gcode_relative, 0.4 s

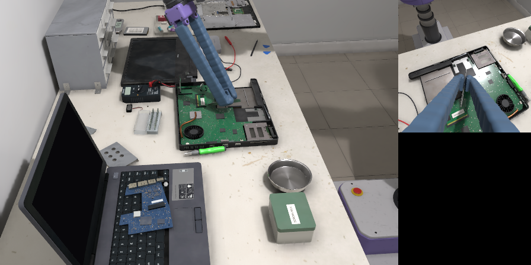R 800 18 64, -44 25 -86, 50 87 0, 2. Camera 930 1051 748, -3 -78 -62, -100 6 -2

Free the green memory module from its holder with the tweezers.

G91 G1 X0.0 Y1.5 Z-2.1 A-0.8 B-1.6 C-0.1 S0.0
